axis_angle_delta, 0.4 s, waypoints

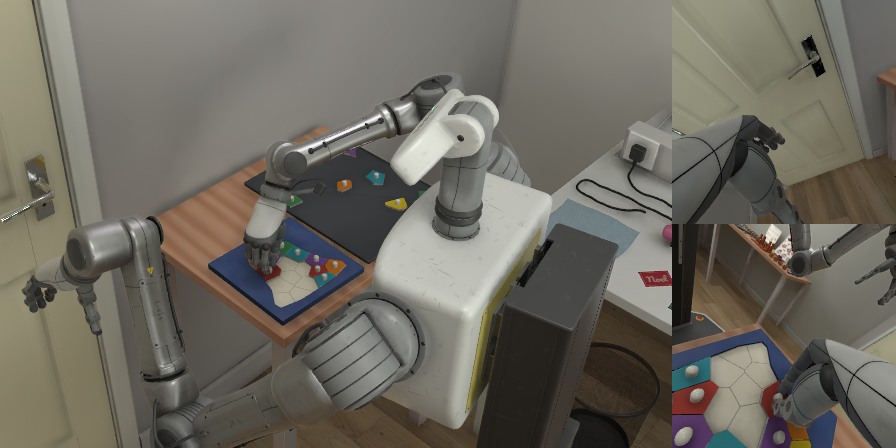R 543 -231 30, 0 0 -100, -10 100 0, 1, tips 16 37 134, 17 63 136, 7 47 77, -11 44 68. L 635 226 224, 0 0 -100, -100 0 0, 104, tips 9 10 133, 25 -112 135, 6 -113 135, -11 -113 131. Base. Camera -297 971 1341, 38 -68 -63, -86 -51 3

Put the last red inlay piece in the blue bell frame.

right position: 0.0 0.1 0.1; gripper: 0.3; thumb: 0.0 -0.1 0.0; index: 0.0 0.1 0.0; middle: 0.0 0.0 0.0; ring: 0.0 0.0 0.0
left position: 0.0 0.0 0.0; rotation: -0.85 -0.53 -0.01 0.1
base: 0.0 0.0 0.0
